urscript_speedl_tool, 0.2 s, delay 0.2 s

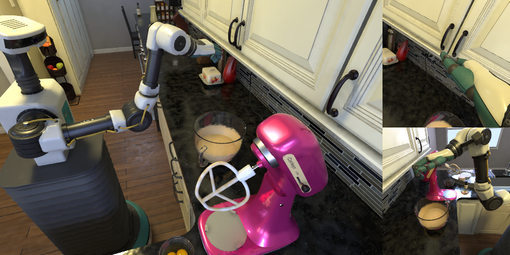R 46 306 794, 16 89 43, 77 -38 50, 0, tips 65 96 80, 23 80 105, 5 84 111, -13 78 106, -31 68 91. Camera 730, 0 62 79, 100 0 0

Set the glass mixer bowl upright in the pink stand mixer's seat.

speedl(in_tool([-0.089, -0.095, 0.009, -1.06, 0.15, -0.52]), a=5)
rq_move(255)
set_thumb([0.000, 0.000, 0.000])
set_index([0.000, 0.000, 0.000])
set_middle([0.000, 0.000, 0.000])
set_ring([0.000, 0.000, 0.000])
set_little([0.000, 0.000, 0.000])
